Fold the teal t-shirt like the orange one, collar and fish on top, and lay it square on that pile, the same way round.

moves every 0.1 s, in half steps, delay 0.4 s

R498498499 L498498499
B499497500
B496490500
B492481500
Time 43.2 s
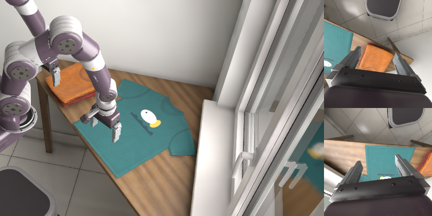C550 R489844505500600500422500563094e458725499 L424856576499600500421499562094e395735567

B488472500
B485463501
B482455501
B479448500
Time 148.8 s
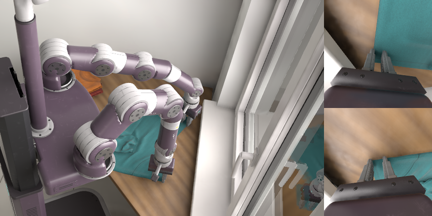C550 R544900492501600500401501516020e535773486 L574900567500600500421500561021e518804554

R492502499 L493502502
R494502500500498500497 L493502502500500500496
R492502499 L492500504
R492502499500500500497 L492502504500500500497
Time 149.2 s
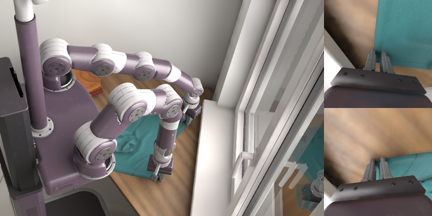C550 R543900492500600500401500516013e535773487 L573900567500600500421500561013e518804554

R491502501 L491502503
R491502501500500500497 L491502501500500500505
L493502502
R496502499499500502505
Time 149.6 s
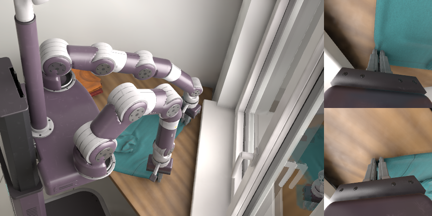C550 R542900492500600500401500515006e534773487 L573900568500600500421500561003e518803554

L496502501499500502497
R496502499500500500495
L496502499500500500500
hold
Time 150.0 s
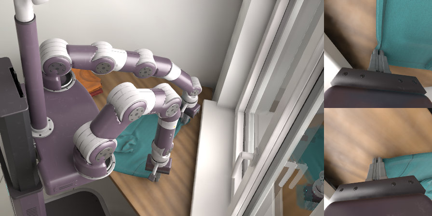C550 R542900493500600500401500515006e534773488 L572900568500600500421500561005e518801555

hold
hold
hold
hold
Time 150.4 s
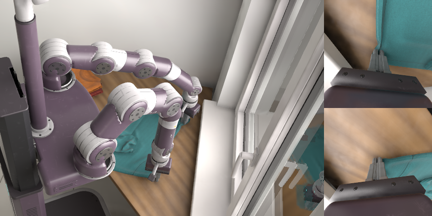C550 R542900493500600501401500516002e534773488 L572900568500600500421500561002e518802555

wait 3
R496494501 L496498501
R493486502498502499500 L496494501
R492478504 L493488502
R491472503500504500500 L493484502
R490470505500504500500 L495482503
R492472506500504500500 L495484503
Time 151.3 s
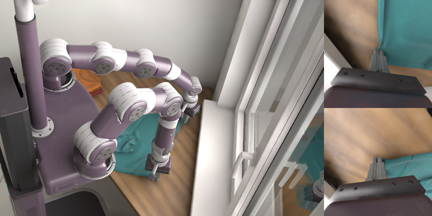C550 R541899493500600500401500516002e533772487 L572900569500600500421500561002e518801555

R492478504 L495486503
R493482502499502502500 L495488503
R496490501
R498496499
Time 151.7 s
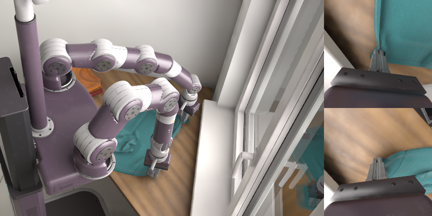C550 R540893494501600500402500519002e530766488 L571897569500600500421500561002e519796556

hold
hold
hold
hold
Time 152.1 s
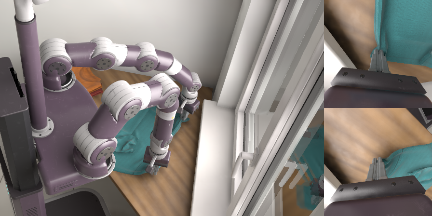C550 R539891494500600500402500520002e531764489 L571896570500600500421500561002e519794556

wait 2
R495492503500502500500e488496498 L496496501
R492484504498504499500e477490494 L496494501499500497500
R490476505498506499500e474484496 L493490502
R487472506498508499500e476480496 L493488502497500497500
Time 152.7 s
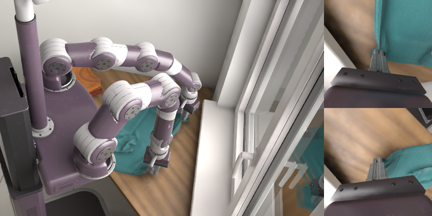C550 R539890494500600500402500520002e531764489 L571896570500600500421500561002e519794556

R485472508496508501500e475478498 L494490504497500497500
R482470509496508501500 L492490506497500497500
R481468513496510501500 L490488505497500495500
R479466514496512501500 L490486505497500495500
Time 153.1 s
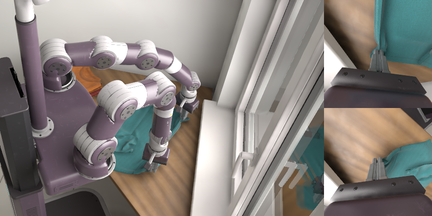C550 R537886496500600499403501524002e526760487 L570894570502600499421502561002e519791557

R476466515496512501500 L489488507497500495500
R474468517496512501500 L489490507496500494500
R470468520494516500500 L489490507494500494500
R468468521492520499500 L487490508494500494500
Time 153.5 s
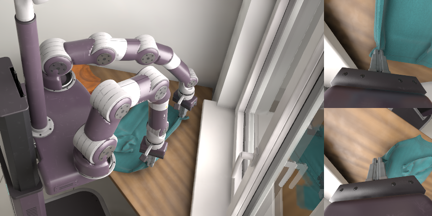C550 R534879498500600495405501531002e520755488 L568893571505600497421506561002e518786559

R465468524490520499500 L484490510492500491500
R462470526490520497500 L484488510492500491500
R459474529490522497500 L484490510492500491500
R457478528490522499500 L484492512493500489500
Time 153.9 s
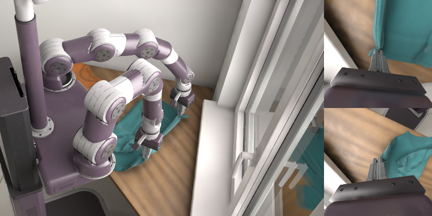C550 R528872503500600491409504542002e513749490 L566891573509599493421512560002e517782562

R457488530490522497500 L484496512491500489500
R458498531491522495500 L484496512490500491500
R458508531489522494500 L484500510492500491500
R458516531490520492500 L486502510493500489500
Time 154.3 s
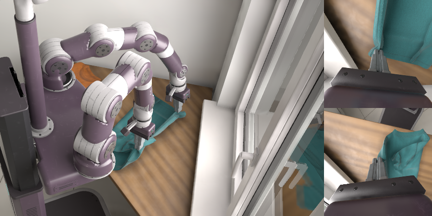C550 R519867509500599483417510555002e505746494 L563889575517598487422521560002e514777566

R458524531492520493500 L484506510493500489500
R459528529492520491500 L484504510493500489500
R460532527492518491500 L485506508492500491500
R462532526492518491500 L487506506492500491500
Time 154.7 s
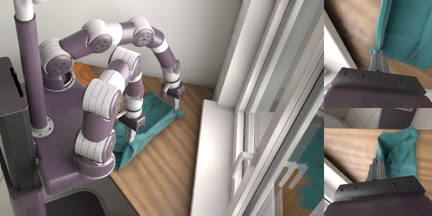C550 R512868515501597476426517565002e501749499 L560889578523596482424529558002e512776570

R467530523492518491500 L489506507494500492500
R470530520494516492500 L491506508496500492500
R473530519496514492500 L490506505496500492500
R475530517497512491500 L489506503494500494500
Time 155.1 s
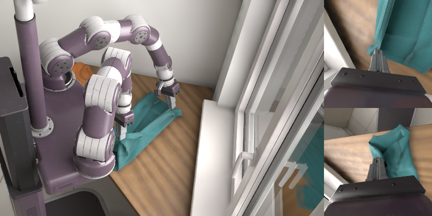C550 R502875522504595468439528574002e493759509 L557891580530592476427539556002e508779575

R477530513497512491500 L492506506496500494500
R479528512498512493500 L491508503496500494500
R484526512497510495500 L493506502497500495500
R486522510497508495500 L495506503497500495500
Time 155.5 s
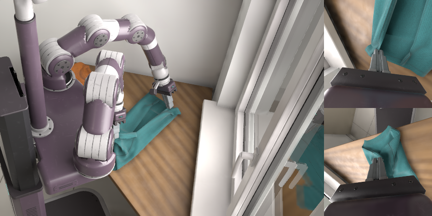C550 R496881527507592463449536579002e488768514 L555893582535590473429545554002e505781578

R487520506499506496500 L496504501
R490516505499506496500e494518513 L496502499499500497500
Re496510511 L498500499499500497500
hold
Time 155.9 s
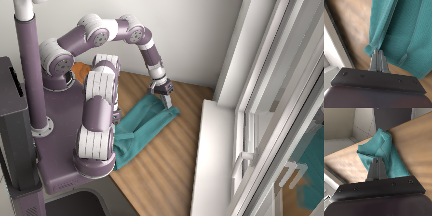C550 R492887529509591459457540581002e485775517 L554895583539587471431549553002e503784580

R499498497
hold
hold
L499498497
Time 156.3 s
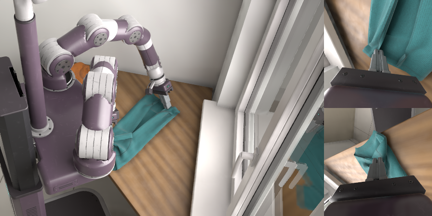C550 R491890530509590458460542582002e484778519 L553895583540587470431550553002e502785580

L499498496
hold
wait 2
R501508498 L499500497
R501518498 L498504499
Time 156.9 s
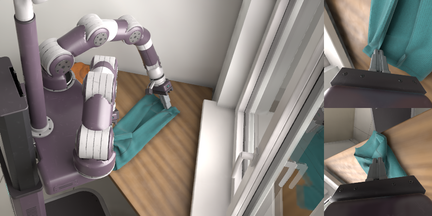C550 R491890530509591459460541582002e484777519 L553895583540587470431550553002e503785580

R501520498 L498506499
R499516497500500500510 L496504499500500500511
R498508499 L494500500
R497500501502500501512 L492496504500500500509
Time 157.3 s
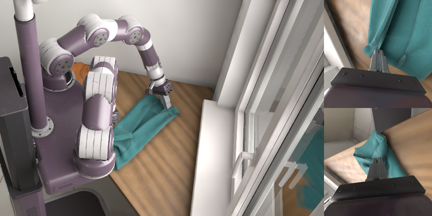C550 R491892530509590458460542582002e484779519 L553896583540587470431550553002e502785580

R496496507 L489494507
R494494511 L487494508
R494494513 L485496508
R493494515 L482498511
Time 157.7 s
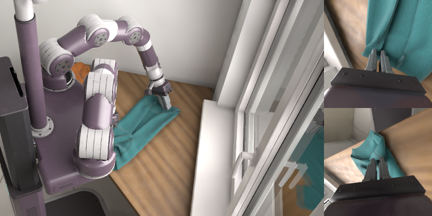C550 R491894531509591459460541582022e484782520 L552897584540586469431550552022e502786581

R491492516 L479496514
R493488517 L479492514500500500503
R495482515 L476484515
R498476514 L472478514501500503500
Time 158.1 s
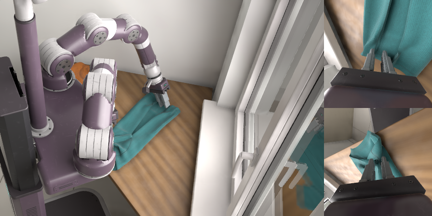C550 R490893534509591459460541582022e484782521 L549896586540586469431550552022e500785583

R503470511 L468464515506500506500
R510464508 L462452513511500512500
R517460499 L453444508513502517500
R520460496 L451446503515502519500
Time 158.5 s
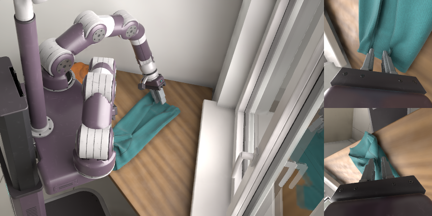C550 R489889538509591459460541582022e483780521 L544893590540587470431550552025e497782586

R514474496 L469464498510500514500
L489486496504500508500
hold
hold
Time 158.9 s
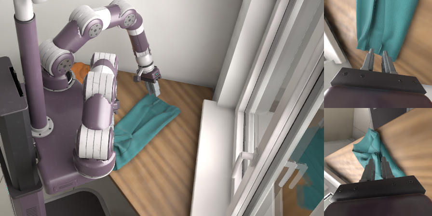C550 R492883539509591459460541582022e484776521 L536884592532592476427540556025e495771585

hold
B494499503
B483497509
R497498497501500498500 B470495515
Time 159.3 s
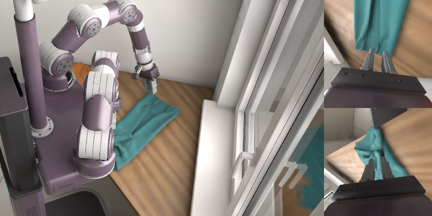C550 R493881539509591459460541582022e486773520 L533881592527594479426534557025e495764584

R494496494 L493492496 B459493521
B449491526
B443490530
B438489533
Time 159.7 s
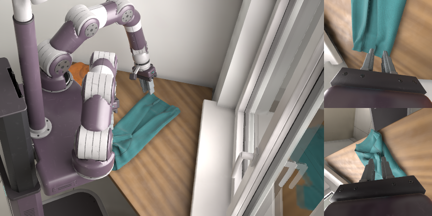C550 R487881536510591459458541581022e479773517 L526882590527594479424534555025e487764581

B436488535
B437488534
B440489532
B445490529
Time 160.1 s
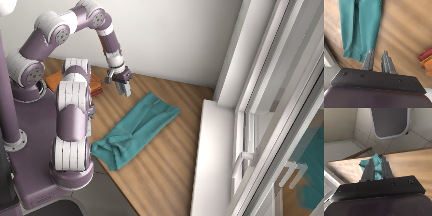C550 R462880524514591460452541577022e457773505 L497881582529594482420534549025e459764569

B452492526
B463494520
B475496513
B487498507
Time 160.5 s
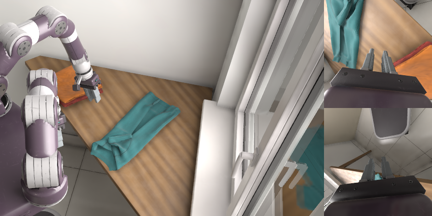C550 R438880509518591462444541572022e434773490 L466881570531594485415534541025e431764554

hold
hold
hold
hold
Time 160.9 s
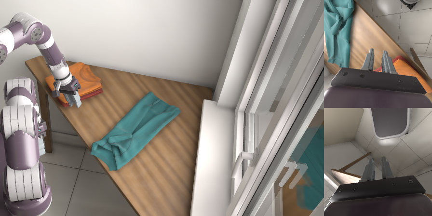C550 R427880501520591463441541570022e424773482 L452881563532594487414535537025e418764546

hold
R508504490501496504503 L489500488503506503500
R519510487503490511505 L480506479506512508503
R526512483504488514500 L475510473507514511500
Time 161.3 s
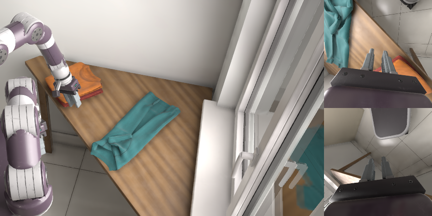C550 R427881502519591462441541569022e424773482 L453882564531594486414534537025e418764547

R525514481504488514500 L474510470508516513500
R525516481504488514500 L472508470508520513500
R525516481506486515504 L469510471509520511504
R525516481508484515500 L469512471511522512500
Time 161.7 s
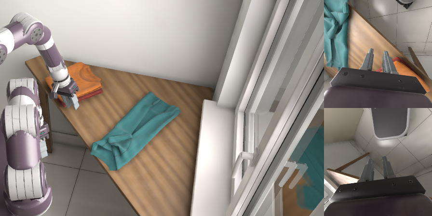C550 R431883500515592465435536566027e428772482 L449883561526596488415529544028e419763545

R528516478508484513503 L472510470511524512500
R528516480511484512500 L476510471511524510500
R527518481513484513503 L476512471513526511505
R527518481513482511500e530496499 L479512474514528509500
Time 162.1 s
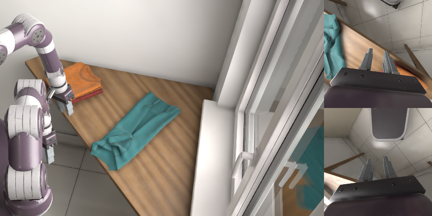C550 R436886496508595470424526560031e434771480 L443885555516598491421518558032e421762542

R527516481514480509503e527494500 L483512474515528507503
R526516485517480507500 L485512476517528507500
R527516488517480506503 L489510475517530506504
R528514490518480504500 L495510475516530503500
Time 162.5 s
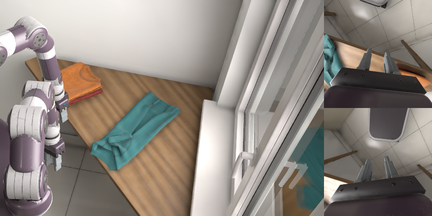C550 R442891492503598479416514552037e440770479 L438888550508600498433507574037e423763538

R528512492520480502503 L499510479516530503503
R530510497521480500500 L502508480516530501500
R532510500521480499504 L509506480517530499503
R532508504523478495500 L514504482518530497500
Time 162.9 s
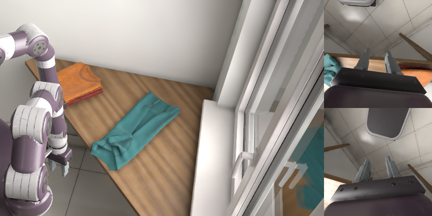C550 R448894490500600491408504539043e446770477 L436891545505600508451495587044e424765531

R532504506523478493503 L516504484518528495504
R530500510522480490500 L518500485518524495500
R525498512520482490500 L517498487516520495500
R529498516521484488504 L521496488515520494503
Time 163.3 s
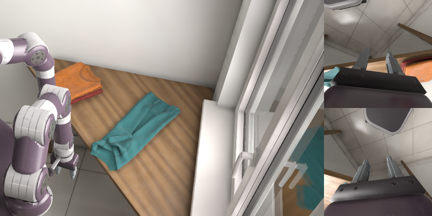C550 R455897490501600507403500524050e451771473 L438893541508598520472483595050e425767523

R538494519524482485500 L527496488517522493500
R543492518523480480503 L532496485522524490504
R542496514524480478500 L531500483524524491500
R539500509523480476504 L530504480523524493503
